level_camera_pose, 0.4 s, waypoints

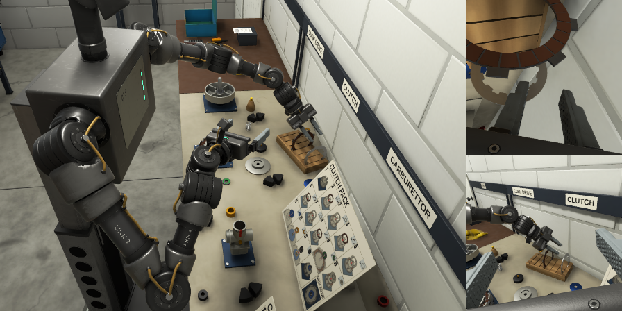R 57 667 889, 55 7 83, 83 -15 -54, 110. L 356 972 1258, 62 68 -39, 78 -50 37, 35. Base. Camera 1105, 2 65 76, 100 -3 0
R514667472555507583583485446110 L589743565562568461578450537035 B500500500

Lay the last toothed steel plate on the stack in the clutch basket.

L598755559562568461578450537035
